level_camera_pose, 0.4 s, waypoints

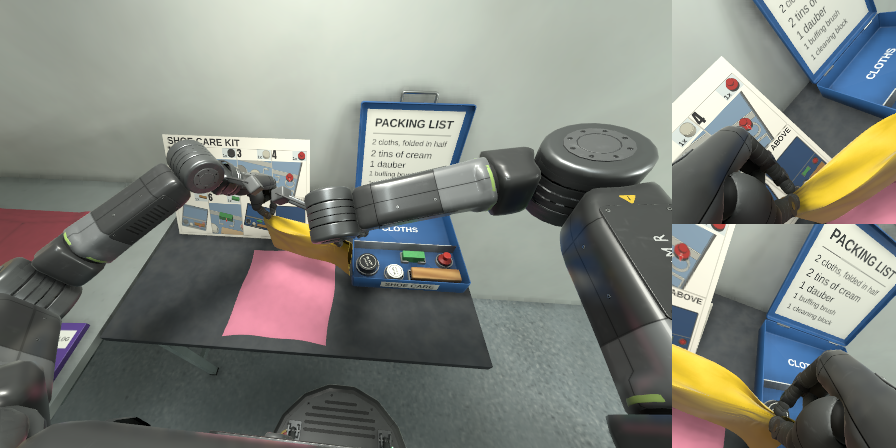R 13 452 349, -7 100 4, 45 0 89, 0, tips 16 39 123, 17 54 124, 6 45 63, -10 43 56, -22 42 51. L -165 452 437, 8 100 -4, -44 0 -90, 0, tips 16 -38 123, 17 -52 124, 6 -45 62, -10 -43 56, -22 -42 51. Base. Head 5 48. Camera 632, 0 75 66, 100 0 0
R503613337493600504545500589000t500500500i500500500m500500500r500500500l500500500 L459613359508600496456500410000t500500500i500500500m500500500r500500500l500500500 B500500500 E500500

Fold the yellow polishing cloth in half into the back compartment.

R504613337t500506498i501495498 Lt501491497i501507497
